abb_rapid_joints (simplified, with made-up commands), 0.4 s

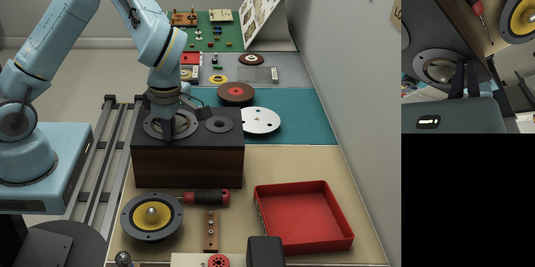R joints -37 41 -86 107 17 88 114, 474 -140 144, 0 -1 -100, -35 -94 1, 7. Torso joints 381. Base. Camera 570 -805 641, -3 80 -60, 100 4 -1
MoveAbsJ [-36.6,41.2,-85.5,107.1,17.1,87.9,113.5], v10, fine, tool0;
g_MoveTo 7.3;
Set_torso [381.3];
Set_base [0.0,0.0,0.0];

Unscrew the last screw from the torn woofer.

MoveAbsJ [-32.8,31.3,-72.2,106.4,9.7,78.6,84.4], v150, fine, tool0;
g_MoveTo 4.7;
Set_base [0.0,0.2,0.0];
